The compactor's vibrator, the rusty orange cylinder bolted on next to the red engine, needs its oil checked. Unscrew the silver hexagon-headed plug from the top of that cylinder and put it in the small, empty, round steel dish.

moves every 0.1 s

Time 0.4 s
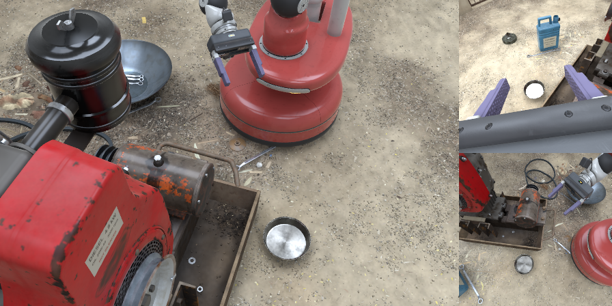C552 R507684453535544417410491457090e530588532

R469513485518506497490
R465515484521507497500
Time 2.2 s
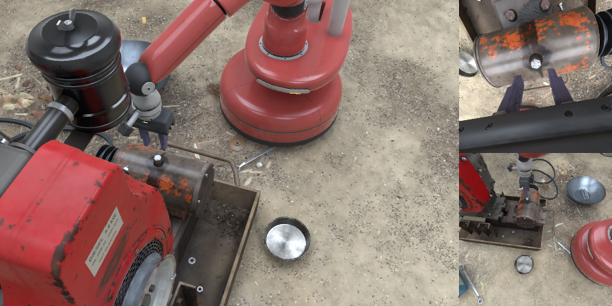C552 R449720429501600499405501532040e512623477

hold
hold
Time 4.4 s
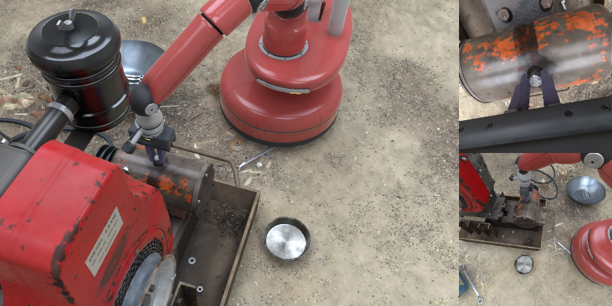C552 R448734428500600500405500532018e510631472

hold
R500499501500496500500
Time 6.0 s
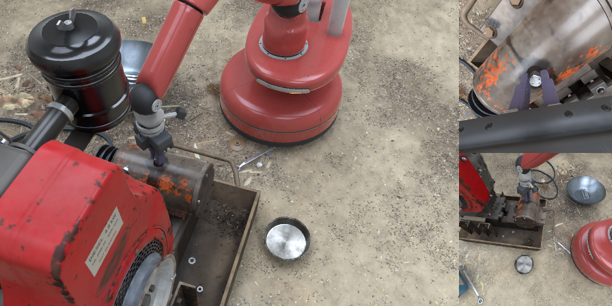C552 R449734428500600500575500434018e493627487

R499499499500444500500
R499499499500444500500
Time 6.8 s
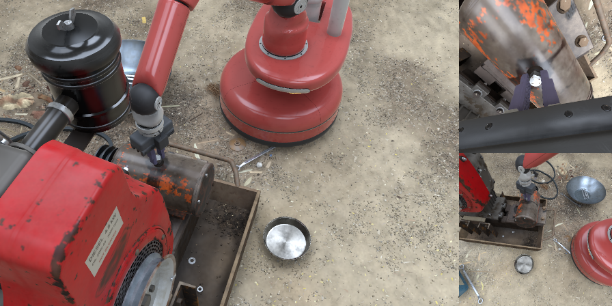C552 R448734428500600500558500581018e481631496

R500499499500467500500
hold
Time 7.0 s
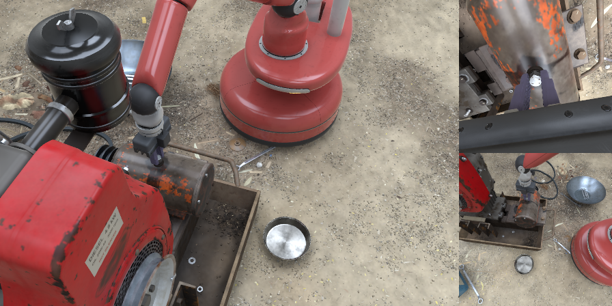C552 R448734428500600500542500591018e479632497

hold
R500499499500500500500
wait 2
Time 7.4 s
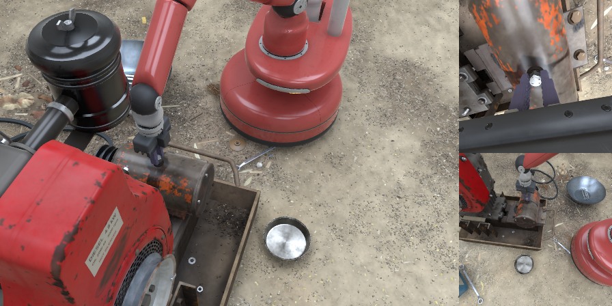C552 R448734428500600500541500591018e479632498

R500499500500500500500
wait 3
R500499500500500500500
hold
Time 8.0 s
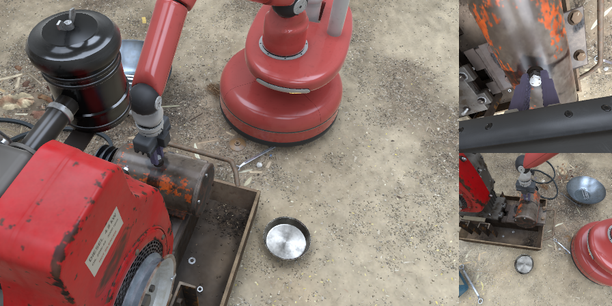C552 R448734428500600500540500592018e479632498

hold
hold
R500499500500501500514
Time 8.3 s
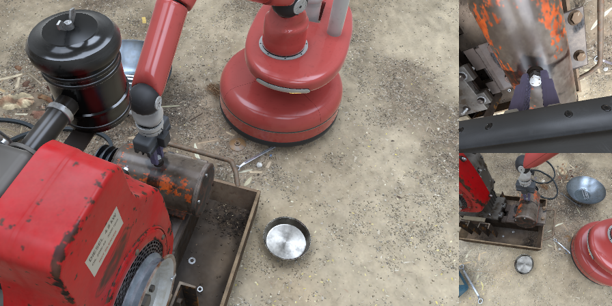C552 R448734428500600500540500592018e479632498

hold
hold
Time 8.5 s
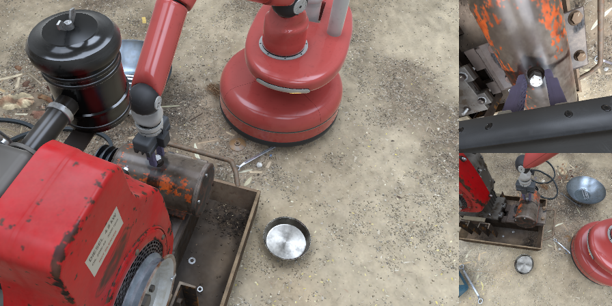C552 R448734428500600500540500592032e479632498

hold
hold
R501499500500516500500
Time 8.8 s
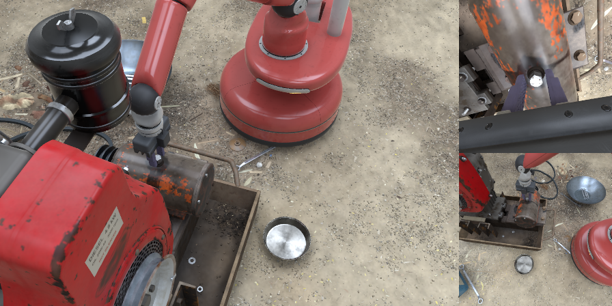C552 R448734428500600500540500591032e479632498

R501499500500538500500
R500499500500552500500
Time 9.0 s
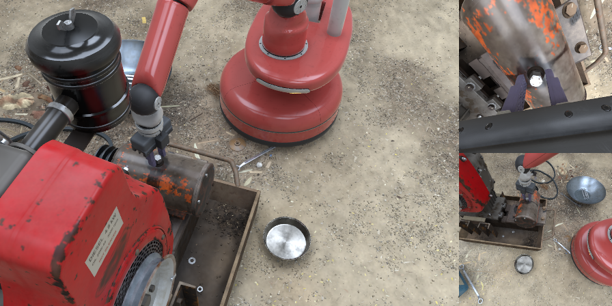C552 R448734428500600500555500583032e481631496

R500499500500556500500
R501499500500556500500
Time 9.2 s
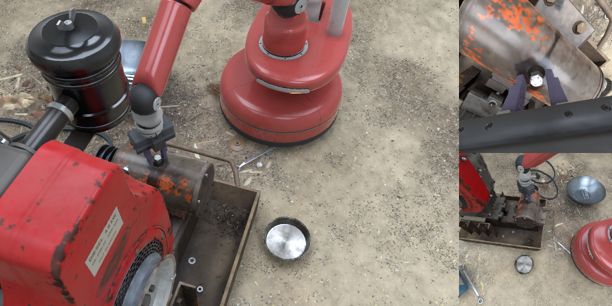C552 R448734428501600500584500555032e483630494

R501498500500556501500
R500499500500556501500
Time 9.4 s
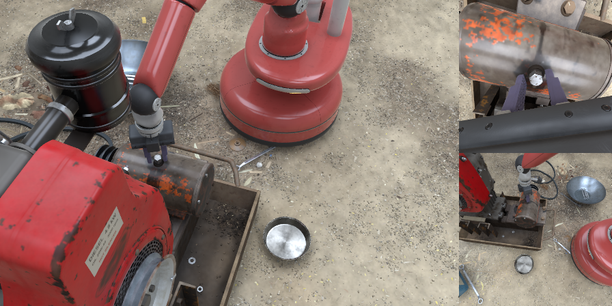C552 R448734428500600500600500505032e487628491

R500499500500556500500
R500499500500556500500
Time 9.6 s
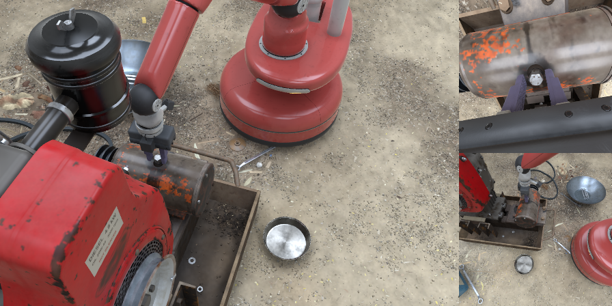C552 R448734428500600500593500464032e490628489

R501499500500556500500
R501499500500556500500
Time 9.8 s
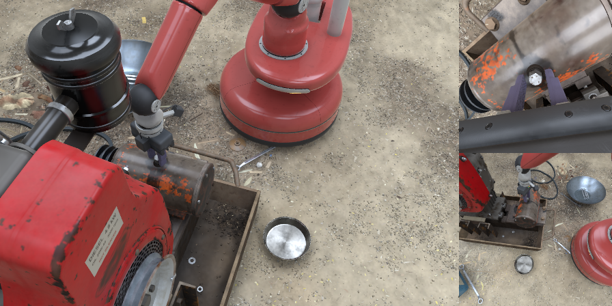C552 R448734428500600500571500429032e493627486

R500499501500556500500
R500499501500556500500e510501491
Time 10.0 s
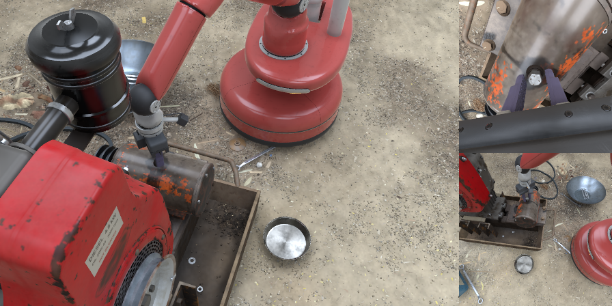C552 R448734428500600500535500406032e496627484

R500499500500555500500
R500499500500556500500
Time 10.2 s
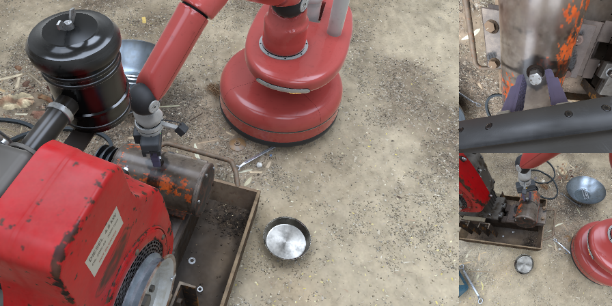C552 R448734428500600500495500400032e498627482

R501499500500556500500
R500499501500556500500
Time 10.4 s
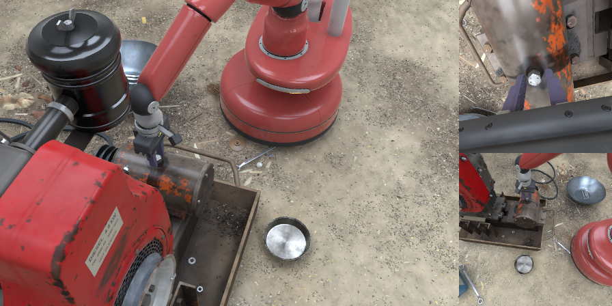C552 R448734428500600500454500411032e501628479

R500500501500556500500
R500500500500556501500
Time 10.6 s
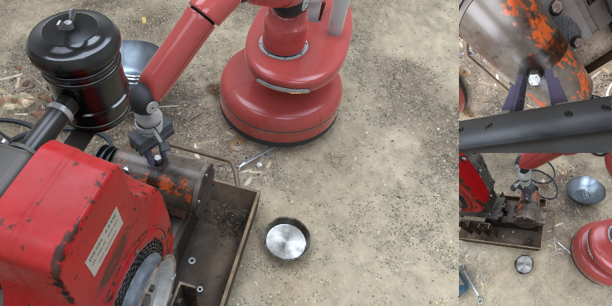C552 R448734428501600500422500437032e503629477

R501499500500555501500
R501499500500541500500
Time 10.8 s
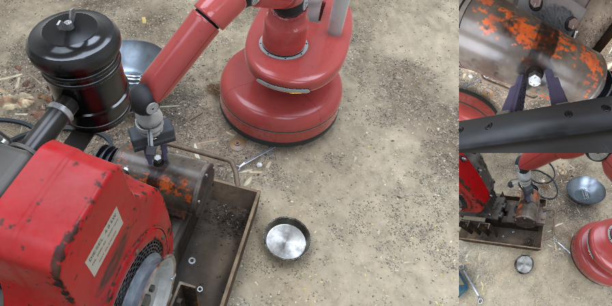C552 R448734428500600500403500474032e507629475

R500499501500519500500
hold
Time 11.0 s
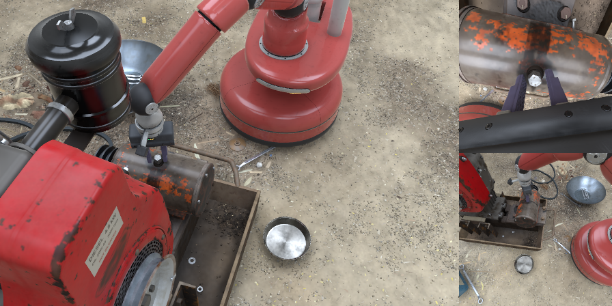C552 R448734428500600500401500490032e508630474

R500499500500500500468
hold
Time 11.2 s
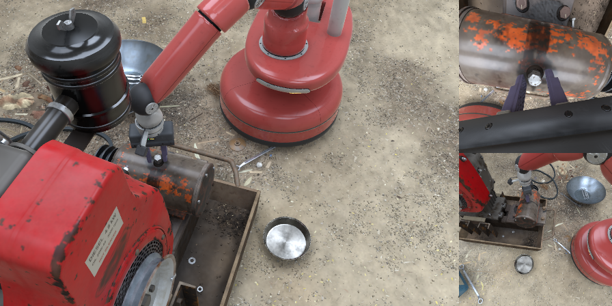C552 R448734428500600500400500491027e508630474

hold
hold
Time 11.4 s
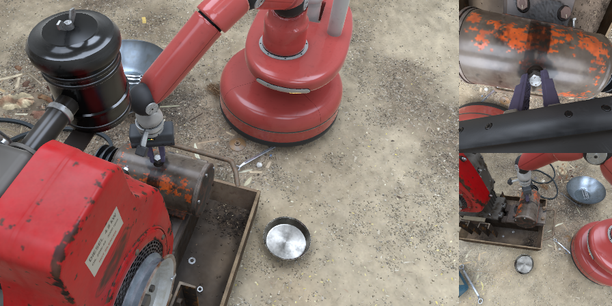C552 R448734428500600500400500491018e508630473

hold
R499499501500485500500
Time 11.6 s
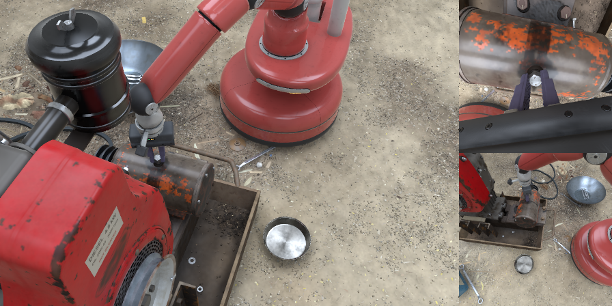C552 R448734428500600500400500491018e508630473

R499499501500463500500
R499499501500448500500
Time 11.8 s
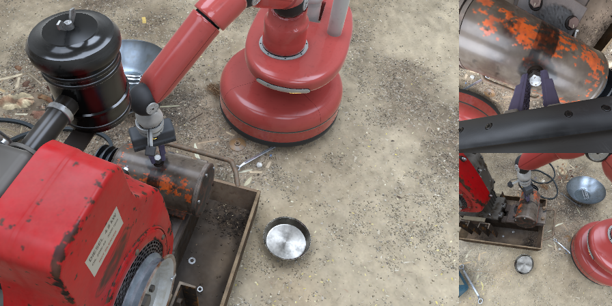C552 R448734428500600500406500466018e506629475

R499499501500444500500
R499499501500443500500
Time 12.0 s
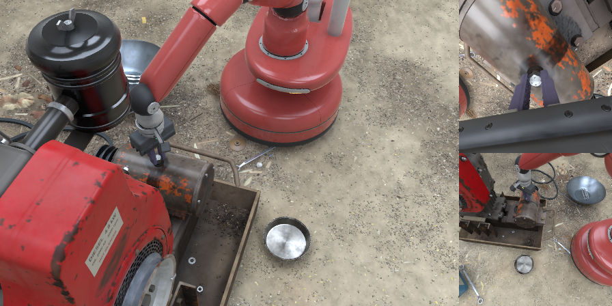C552 R449734428500600500428500431018e504628477

R499499500499443500500
R499499500499444500500
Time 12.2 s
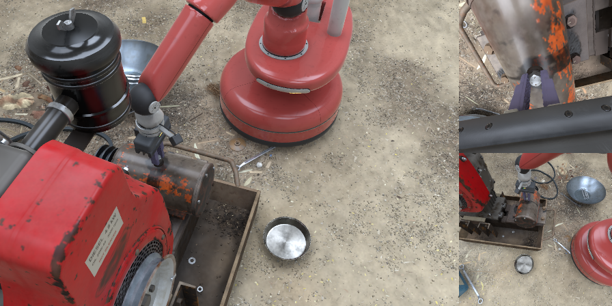C552 R449733428500600500472500404018e501628480

R498499500500443500500
R498499500500443500500
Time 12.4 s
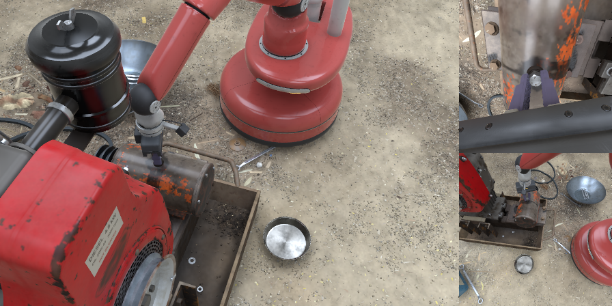C552 R449733428500600500503500400018e498627482

R498499500499443500500e482502513
R498499500499444500500
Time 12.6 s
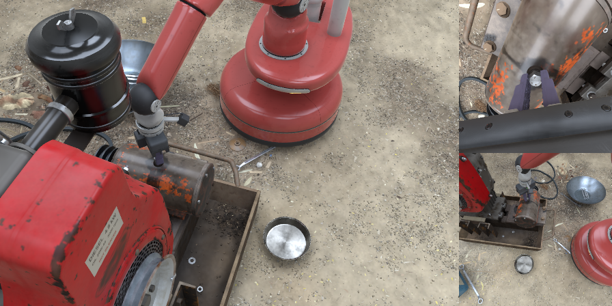C552 R449733428500600500543500410018e495627485

R498499499500444500500
R499499499500444500500
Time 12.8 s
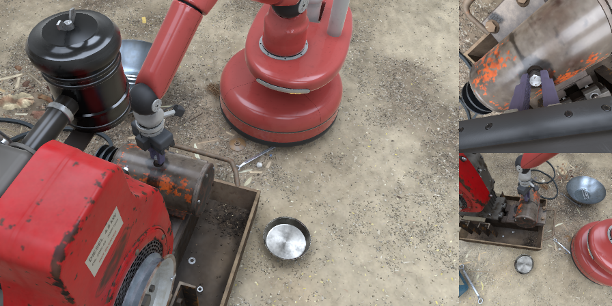C552 R449733428500600501582500443018e492627487

R499499499499443500500
R499498499499443500500
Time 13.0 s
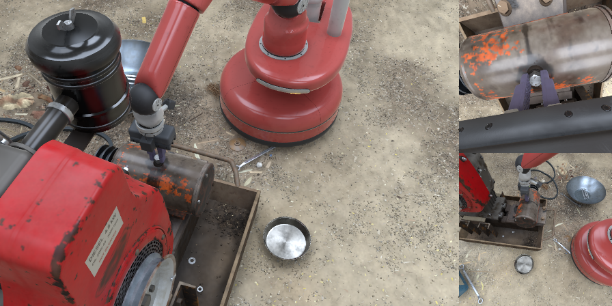C552 R448733428500600501598500482018e489628489

R499498499499443500500
R499497499499443500500
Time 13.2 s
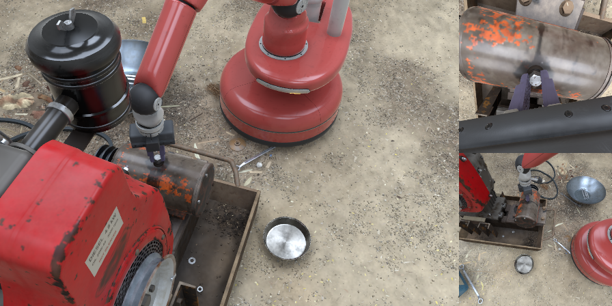C552 R448733428500600500597500523018e487628492

R499497499500443500500
R499497499500443500500
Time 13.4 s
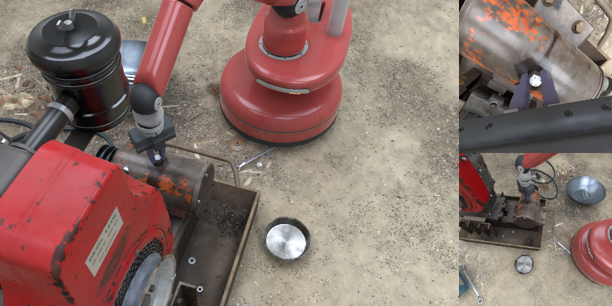C552 R448733428500600501579500561018e484629494

R500496499499444499500
R500496499499458500500e487507509
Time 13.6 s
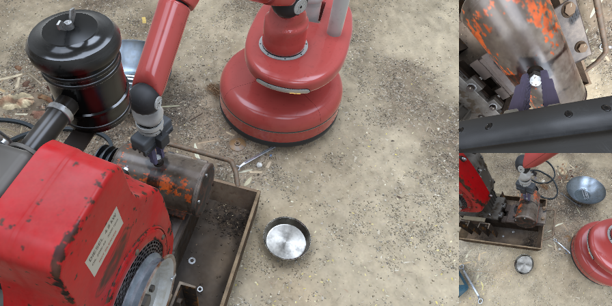C552 R448733428500600500550500587018e481630496

R500496499500480500500
hold
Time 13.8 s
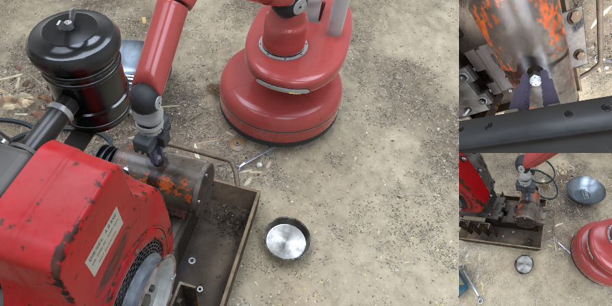C552 R448733428500600500542500591018e479631498

hold
R500499500
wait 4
R500499500500500500500
hold
hold
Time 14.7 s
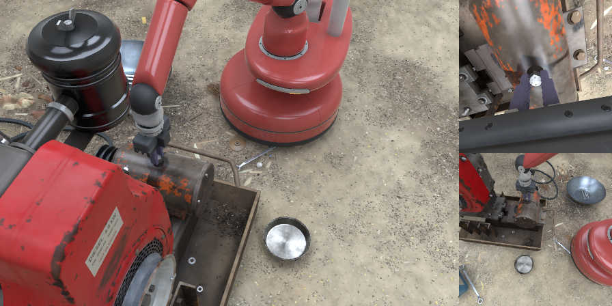C552 R448733428500600500541500591018e479632498

R500499500500500500514
hold
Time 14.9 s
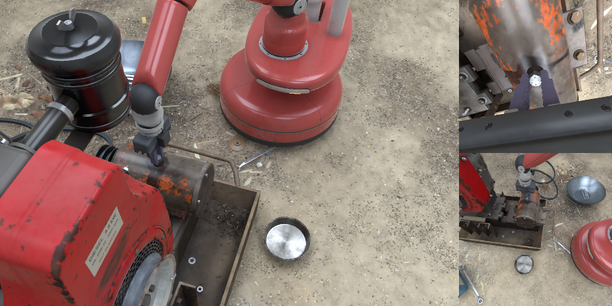C552 R448733428500600500541500591018e479632498

hold
hold
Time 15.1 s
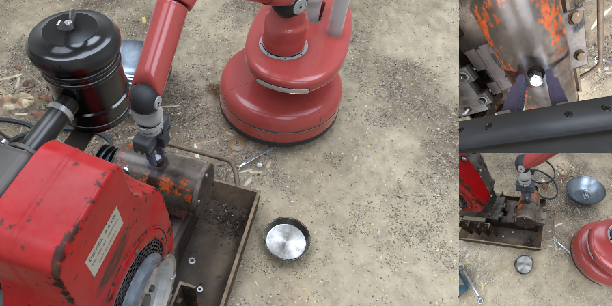C552 R448733428500600500541500591032e479632497

R501499501500501500500
R501498500500517500500
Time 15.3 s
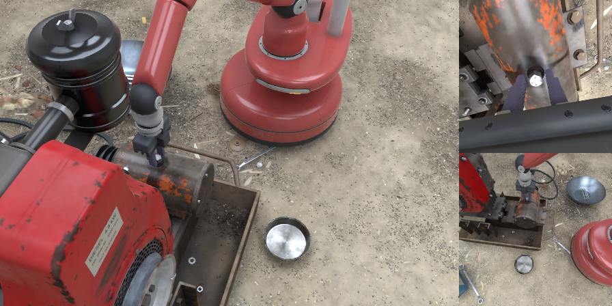C552 R448733428500600500541500591032e479632498

R501497500500540500500
R500497500500553500500
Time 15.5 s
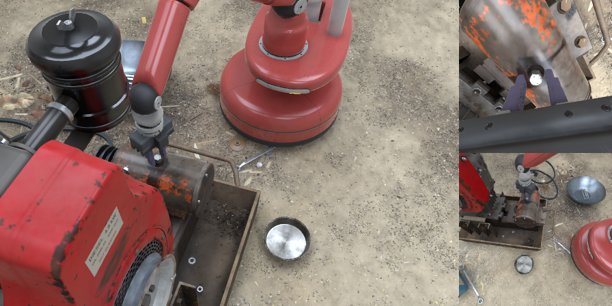C552 R448733428500600501572499569032e481631496

R500498500500556500500
R500499500500556501500
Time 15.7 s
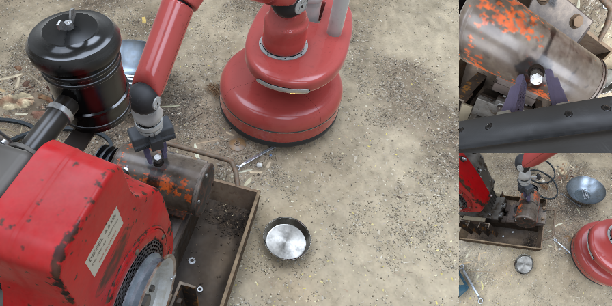C552 R448733428500600500590499543032e484629494

R500499500500556501500
R500500500500556500500
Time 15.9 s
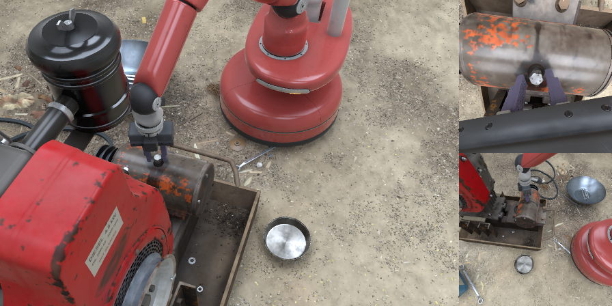C552 R448733428500600500600500492032e487628491

R500499500499556500500
R501499500500556500500
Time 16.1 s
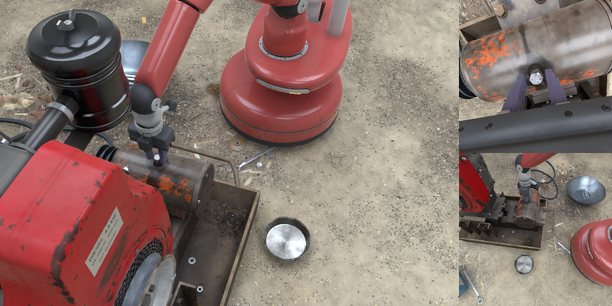C552 R448733428500600500588500452032e490628489

R501499501500556500500
R500500501500555500500
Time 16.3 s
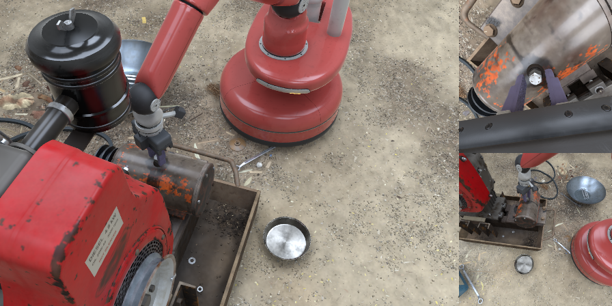C552 R448733428500600500569500428032e493627486

R500499500500555500500
R501500500500556500500
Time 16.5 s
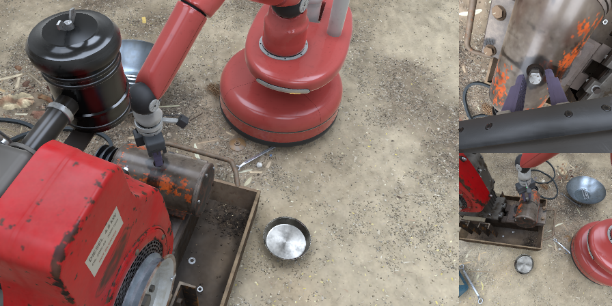C552 R448733428500600500534500406032e496627484

R501500501500556500500e511502490
R500500501500556500500
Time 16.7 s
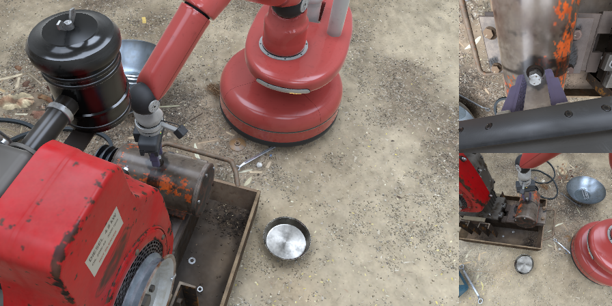C552 R448733428500600500482500402032e498627482

R500499500500556500500
R500500500500556500500
